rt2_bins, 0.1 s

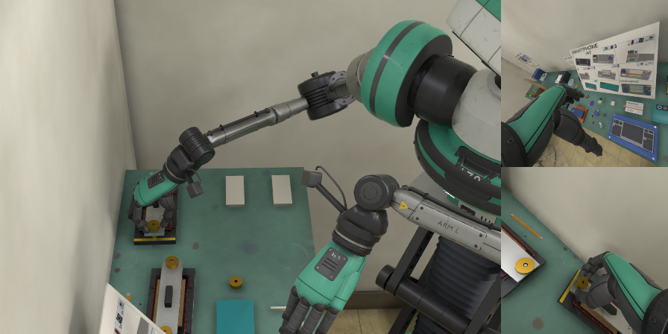R 379 -553 55, 0 0 -100, 81 -59 0, 25, tips 16 28 124, 24 68 125, 7 68 125, -9 41 58, -21 41 53. L 489 -37 314, 0 0 -100, -100 0 0, 96, tips 15 12 123, 21 -106 124, 4 -106 125, -13 -107 122, -28 -104 102. Base. Camera 1017 326 1183, -54 -51 -67, -68 73 1

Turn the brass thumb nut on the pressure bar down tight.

0 129 128 129 128 127 166 192 128 128 128 128 128 128 128 128 128 128 128 128 128 128 128 128 128 128 128 128 128 0 128 128 128 128 128 128 128 128 128 128 128 128 128 128 128 128 128 128
